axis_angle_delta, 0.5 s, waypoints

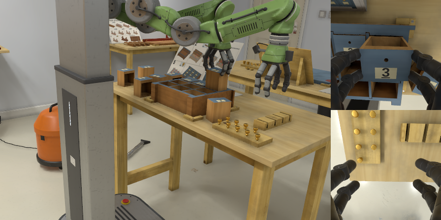R 324 -513 173, 0 0 -100, 100 5 0, 87, tips 19 -51 147, 18 51 146, -18 52 147, -18 -52 147. L 406 -192 172, 7 5 -100, 0 -100 -5, 69, tips 18 43 146, 18 -42 146, -18 -42 146, -18 43 146. Base. Camera -594 -1091 435, 59 74 -32, 79 -62 4

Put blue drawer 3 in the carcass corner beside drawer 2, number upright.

right position: 0.0 0.0 0.0; gripper: 8.7; thumb: 0.0 0.0 0.0; index: 0.0 0.0 0.0; middle: 0.0 0.0 0.0; ring: 0.0 0.0 0.0
left position: 0.6 0.5 -0.8; rotation: -0.59 0.81 0.00 4.6; gripper: 5.4; thumb: 0.0 -2.8 -0.6; index: 0.0 4.1 -1.2; middle: 0.0 4.1 -1.2; ring: 0.0 -4.1 -1.2
base: 0.0 0.0 0.0
